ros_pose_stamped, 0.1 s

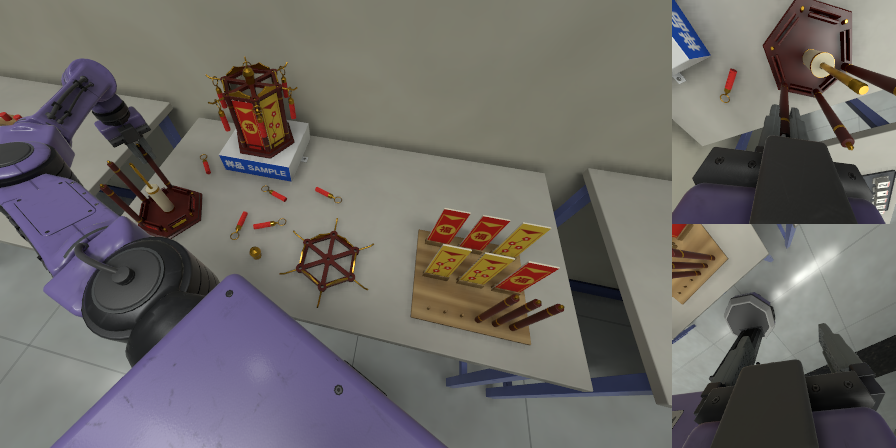R 330 -419 354, 0 0 -100, 0 -100 0, 94. L 245 809 161, 0 0 -100, -99 14 0, 15. Base. Head 37 57. Camera 105 42 709, 43 33 -84, 61 -80 0
right_pose: {position: {x: 0.3303, y: -0.4192, z: 0.3539}, orientation: {x: -1.000, y: -0.001, z: -0.001, w: 0.001}}
right_gripper: {position: 0.0940}
left_pose: {position: {x: 0.2452, y: 0.8089, z: 0.1610}, orientation: {x: 0.654, y: -0.756, z: 0.002, w: 0.000}}
left_gripper: {position: 0.0150}
base: {forward: 0.0000, left: 0.0000, turn_left: 0.000}
head: {pan: 0.651, tilt: 1.001}

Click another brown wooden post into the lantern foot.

right_pose: {position: {x: 0.3303, y: -0.4194, z: 0.3539}, orientation: {x: -1.000, y: -0.001, z: -0.001, w: 0.000}}
left_pose: {position: {x: 0.2450, y: 0.8089, z: 0.1458}, orientation: {x: 0.654, y: -0.757, z: 0.002, w: 0.000}}
left_gripper: {position: 0.0000}
